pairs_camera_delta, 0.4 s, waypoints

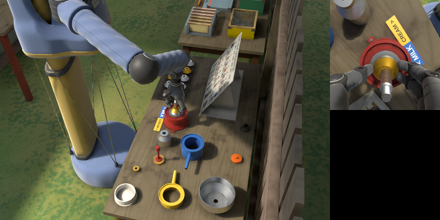R 63 -10 2003, 3 71 70, -57 -56 60, 51, tips 0 -37 177, 15 36 178, -15 36 178. Base. Camera 1507, -4 -71 -71

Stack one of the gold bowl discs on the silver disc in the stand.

position x=+1 y=+5 z=+6 rotation rx=+0.3 ry=+0.2 rz=-0.2 grip=-14 thumb thumb_x=+0 thumb_y=+14 thumb_z=-4 index index_x=+0 index_y=-11 index_z=-2 middle middle_x=+0 middle_y=-11 middle_z=-2 | base forward=+0 left=+1 turn_left=+0.0
